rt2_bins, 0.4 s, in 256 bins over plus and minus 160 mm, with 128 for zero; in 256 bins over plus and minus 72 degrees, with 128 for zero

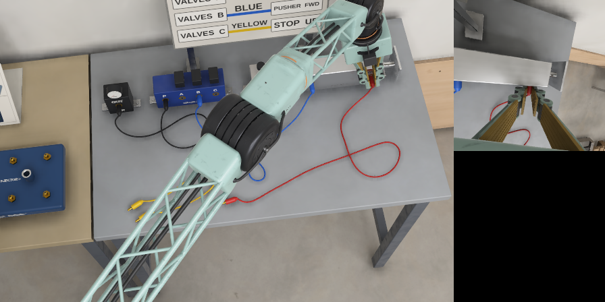R 824 -832 916, -1 -24 -97, 1 -97 24, 12. Camera -58 -397 2426, 43 -1 -90, -11 -99 -4

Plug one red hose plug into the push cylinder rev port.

0 124 130 128 128 128 128 254
